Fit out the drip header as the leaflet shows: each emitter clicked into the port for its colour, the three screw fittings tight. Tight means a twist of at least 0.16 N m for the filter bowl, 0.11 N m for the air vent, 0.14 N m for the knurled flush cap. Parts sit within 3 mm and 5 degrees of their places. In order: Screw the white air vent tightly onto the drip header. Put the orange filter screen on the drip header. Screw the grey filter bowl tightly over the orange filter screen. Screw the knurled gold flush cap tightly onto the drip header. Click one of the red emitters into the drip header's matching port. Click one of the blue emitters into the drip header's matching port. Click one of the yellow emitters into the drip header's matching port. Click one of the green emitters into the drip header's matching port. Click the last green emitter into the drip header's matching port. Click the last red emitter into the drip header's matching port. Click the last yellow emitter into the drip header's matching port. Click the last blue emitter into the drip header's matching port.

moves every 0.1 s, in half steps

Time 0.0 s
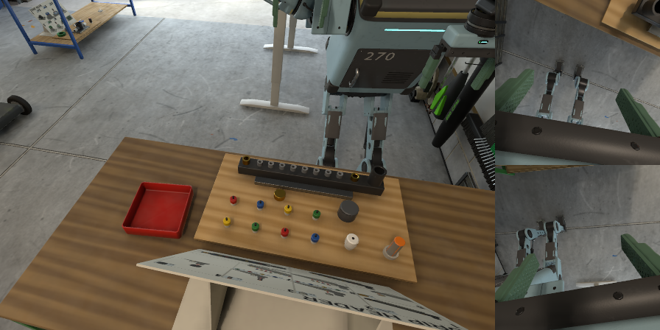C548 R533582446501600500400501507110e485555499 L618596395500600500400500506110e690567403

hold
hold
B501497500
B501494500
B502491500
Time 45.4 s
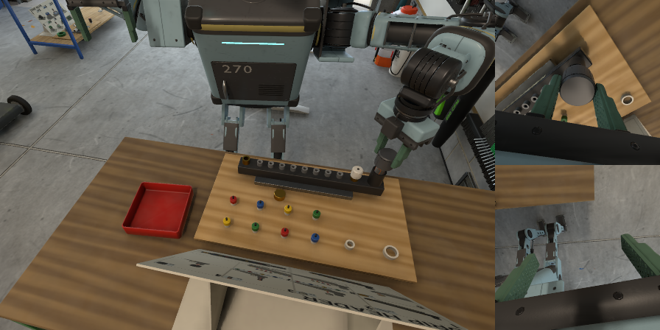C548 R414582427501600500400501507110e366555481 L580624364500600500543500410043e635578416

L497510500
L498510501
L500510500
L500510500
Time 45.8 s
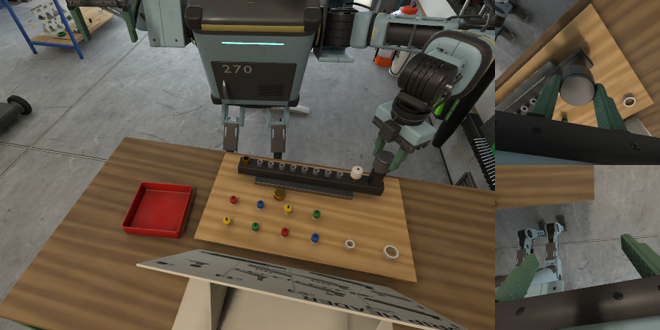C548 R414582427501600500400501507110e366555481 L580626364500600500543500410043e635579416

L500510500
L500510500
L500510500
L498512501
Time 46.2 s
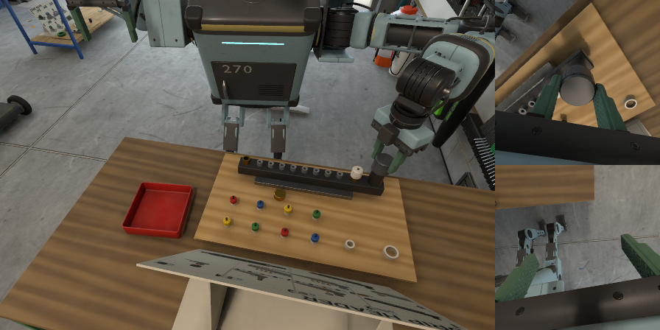C548 R414582427501600500400501507110e366555481 L580628364500600500543500410043e635580416

L498512501498500501500
L500510500
L500506500
L500504500
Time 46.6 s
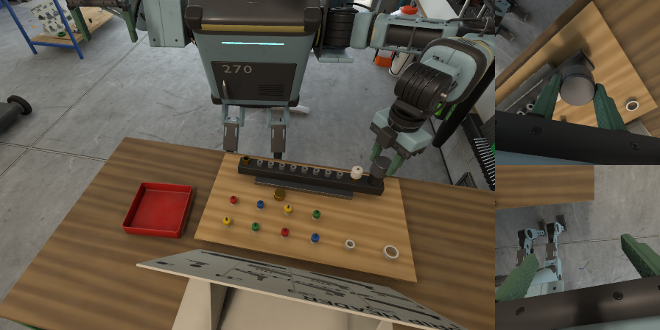C548 R414582427501600500400501507110e366555481 L580630364500600500544500410043e635581416

L500504500
hold
L500500500
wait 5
L500500500500546500500
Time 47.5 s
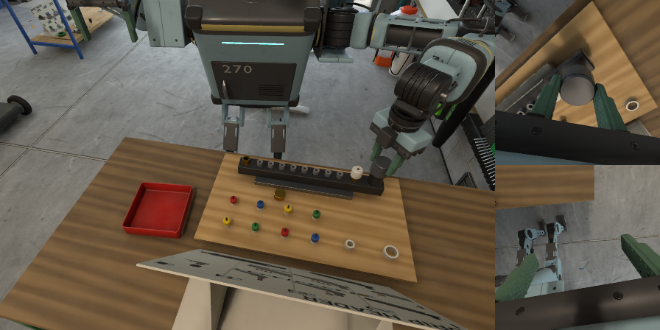C548 R414582427501600500400501507110e366555481 L580630364500600500544500410043e635581416

L500500500499590498500
L500500500499606498500
L499500498499606498500e498500497
L499500498499608498500
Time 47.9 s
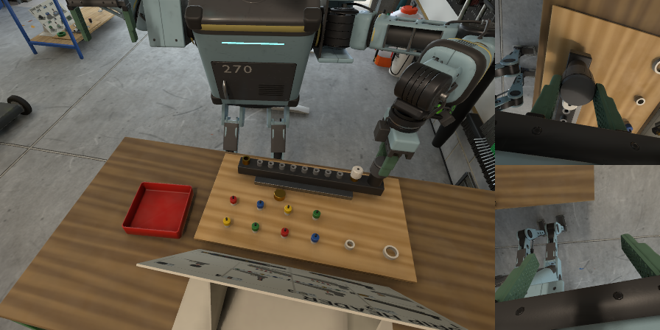C548 R414582427501600500400501507110e366555481 L580630364500600500472500404043e635582416

L499500498499608498500
L499500498499608498500e498500497
L499500498499608498500
L498500497499608498500
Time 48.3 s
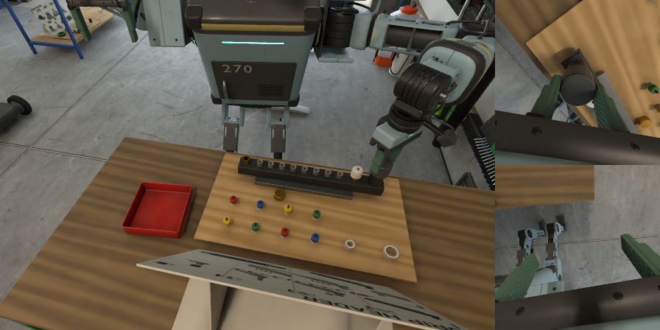C548 R414582428501600500400500507110e366555481 L580631364500600500411500455043e635582416

L498500497500608500500e498498497
L498500497499608498500
L496500498499608498500
L496500498499608498500
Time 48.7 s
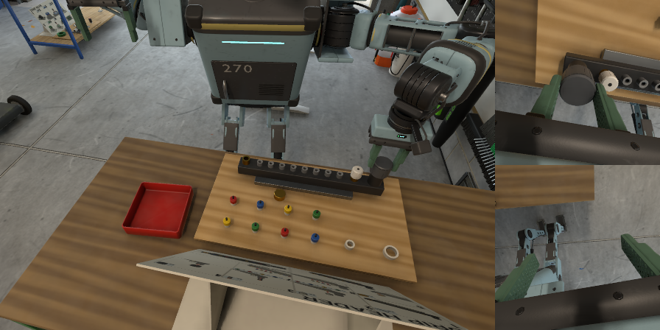C548 R414582428500600500400500507110e366555481 L580631364500600500406500534043e635583416

L496500498499608498500
L496500498499608498500e496498495
L494500499499606498500
L494500499499608498500
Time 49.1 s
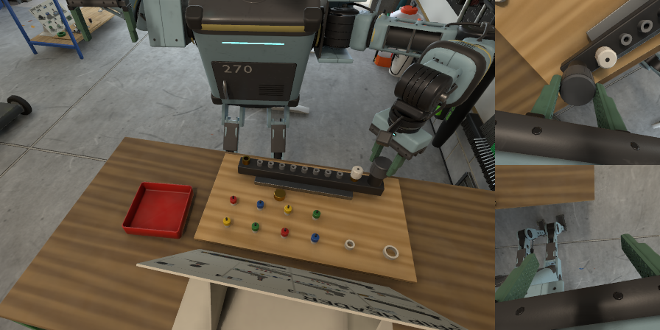C548 R414582427501600500400501507110e366555481 L580631364500600500460500592043e635583416

L494500499499608498500e498498497
L494500499497608500500
L494500499498608501500
L496500501498608501500
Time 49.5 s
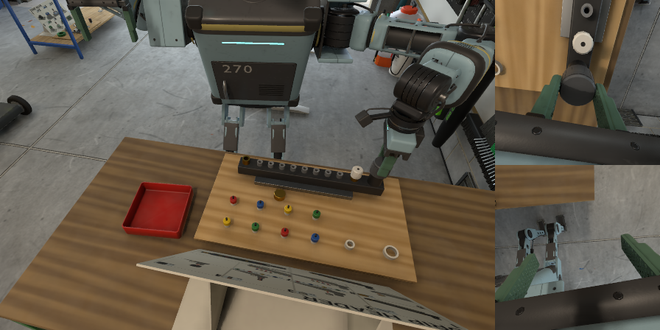C548 R414582427500600500400500507110e366555481 L580631364500600500539500592043e635584415

L496500501498602501514e501500502
L496500501500564500510
L497500502500522500500
hold
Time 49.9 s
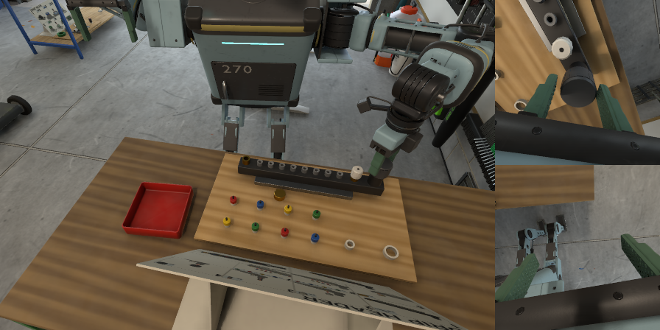C548 R414582428501600500400501507110e366555481 L579631364500600500578500563053e635584415

L500502500498492501500
L500500500498454501500
L500500500500414500500
L502500499501396502500e501496502
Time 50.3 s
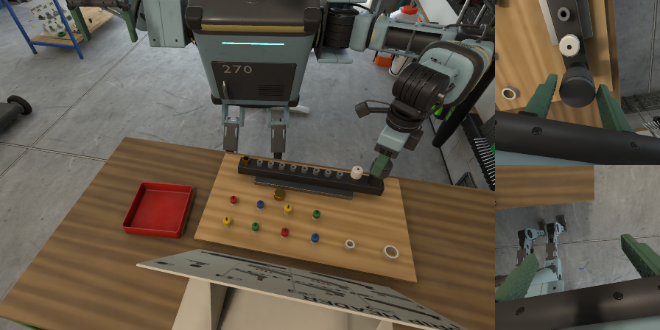C548 R414582428501600500400501507110e366555481 L579631364500600500553500585053e635584416

L502500499501394502500
L500500500500392500500
L500500500500392500500e501494502
L500500500500394500500
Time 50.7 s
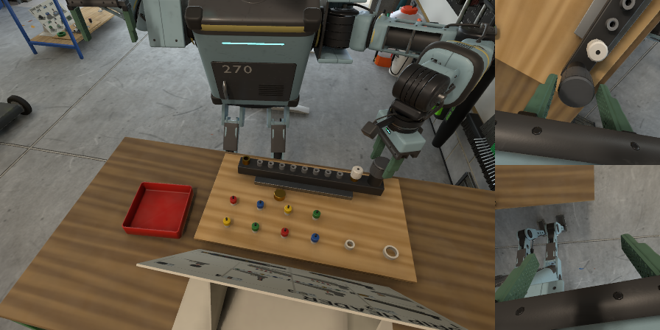C548 R414582427501600500400501507110e366555481 L579631364500600500475500597053e635583416

L500500500500392500500
L500500500501392502500
L500500500501392502500e501494502
L500500500500392500500
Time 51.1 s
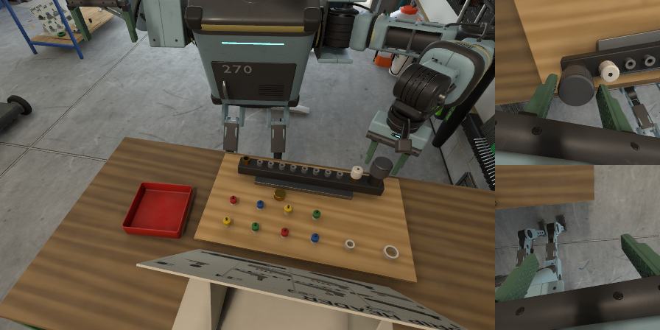C548 R414582427501600500400501507110e366555481 L579631364500600500412500548053e635583416

L500500500500394500500
L500500500500394500500
L502500499500392500500e501494502
L500500500498392501500
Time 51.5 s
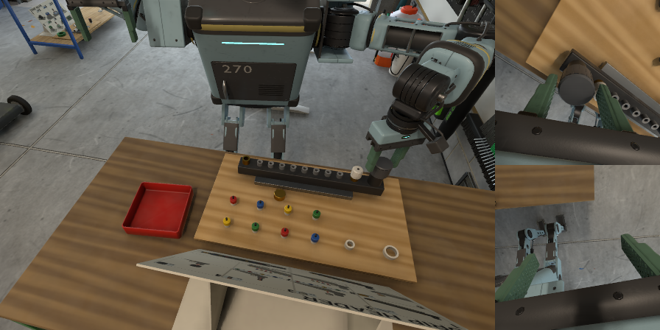C548 R414582427501600500400501507110e366555481 L580631364500600500405500470053e635582416

L499500498498392501500
L500500500501392502500e499496498
L500500500501392502500
L500500500500394500500
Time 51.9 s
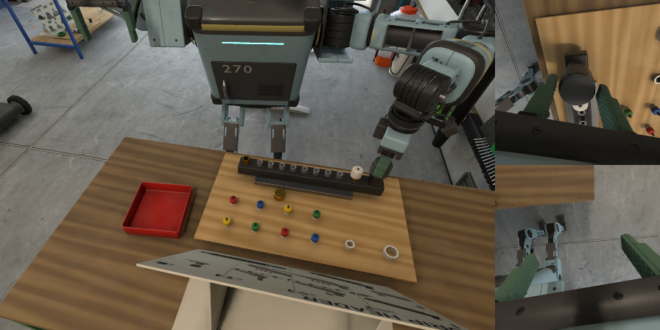C548 R414582427501600501400501507110e366555481 L579631364500600500457500410053e635582416

L500500500500394500500e503494500
L500500500500392500500
L500500500500400500500
L500500500500438500500
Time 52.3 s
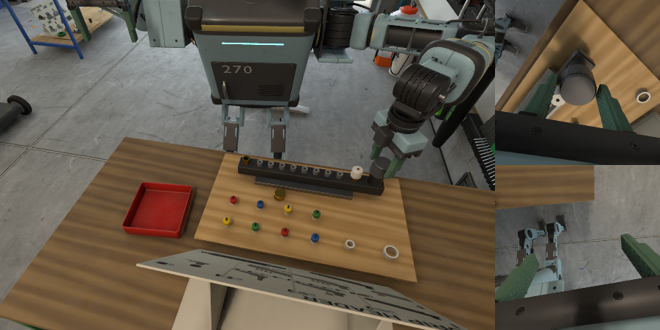C548 R414582427501600500400501507110e366555481 L579631364500600500534500406053e635581416

hold
hold
L500500500500500500460
L500500500500500500460
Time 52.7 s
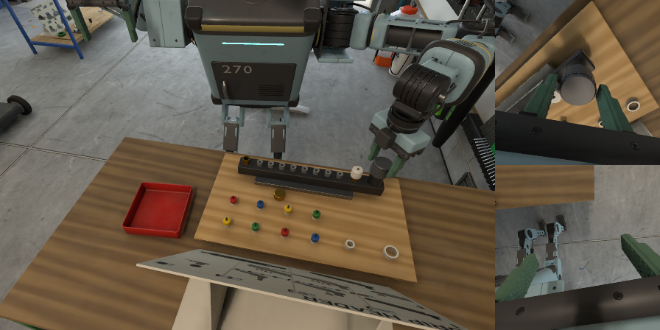C548 R414582427501600500400501507110e366555481 L579631364500600500543500410051e635581416

L500500500500500500460
L500500500500500500490
L500500500500500500490
L500500500500500500490
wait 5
L500500500500546500500
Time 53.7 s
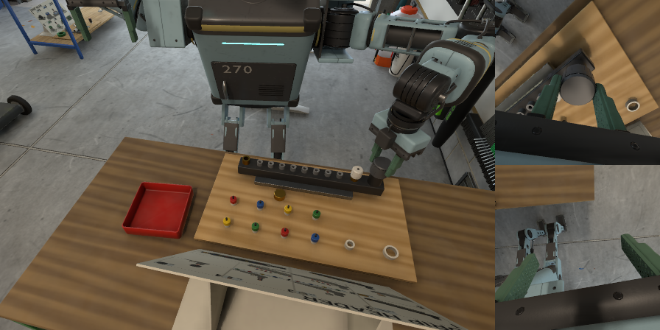C548 R414582427501600500400501507110e366555481 L579631363500600500539500408042e635581416

L500500500500592500500e500498500
L500500500500608500500
L500500500500608500500
L500500500500606500500
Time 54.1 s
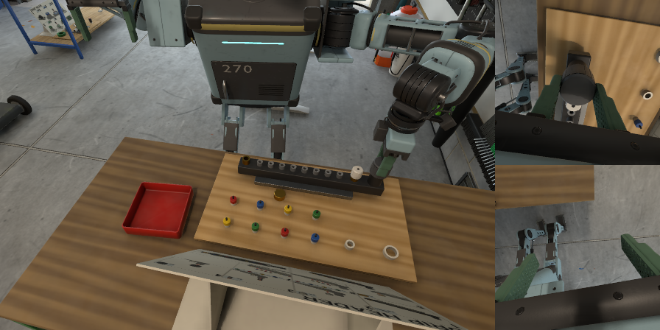C548 R414582428501600500400501507110e366555481 L580631364500600500461500408042e635582416

L500500500500608500500e499498498
L499500498500608500500
L499500498500608500500
L499500498500608500500
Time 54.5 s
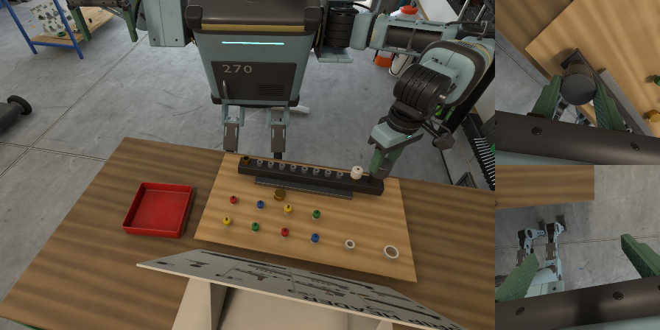C548 R414582428501600500400501507110e366555481 L580631364500600500406500465042e635583416

L499500498499608498500e499498498
L499500498499608498500
L498500497499608498500
L498500497499608498500
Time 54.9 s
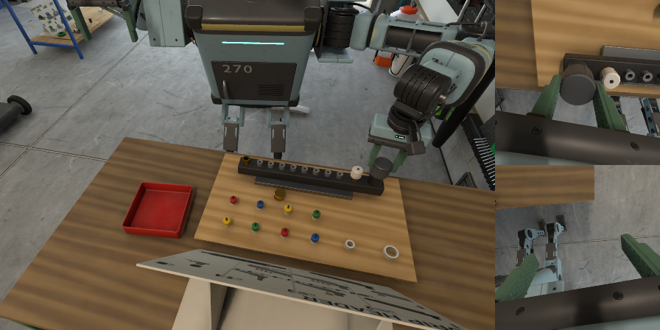C548 R414582428501600500400500507110e366555481 L580631364500600500410500545042e635583416

L498500497499610498500e498498497
L496500498497610500500
L496500498497608500500
L496500498499608498500
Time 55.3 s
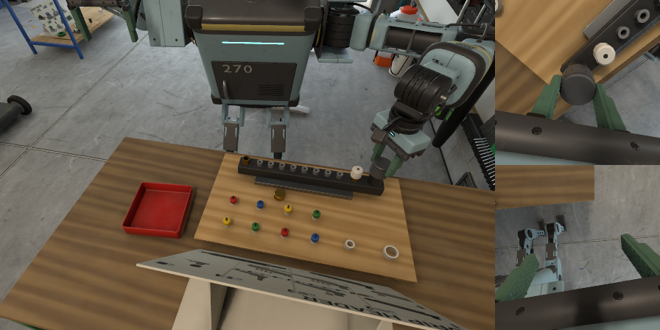C548 R414582427500600500400500507110e366555481 L580631364500600501472500596042e635584416

L496500498497608500500e500498500
L494500499498608501500
L494500499498608501500
L496500501498608501500
